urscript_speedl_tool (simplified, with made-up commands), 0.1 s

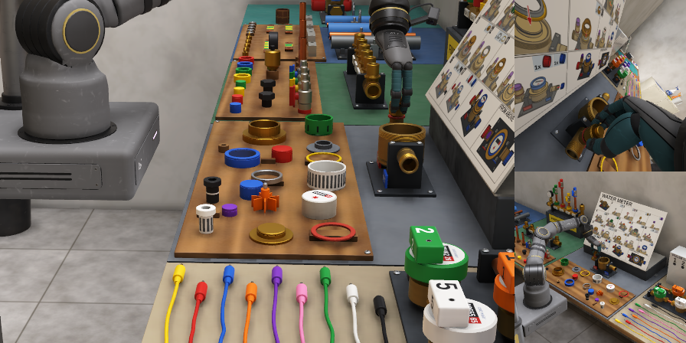R 224 339 1320, 0 100 0, -3 0 -100, 18, tips 11 23 104, 20 52 106, 4 53 105. Base. Camera 1264, 0 32 95, 100 0 0

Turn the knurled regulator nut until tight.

speedl(in_tool([0.008, -0.003, -0.013, 0.05, 0.01, -0.93]), a=5)
rq_move(195)
set_thumb([0.000, 0.000, 0.000])
set_index([0.000, 0.000, 0.000])
set_middle([-0.001, 0.012, 0.012])
set_base([0.000, 0.000, 0.00])
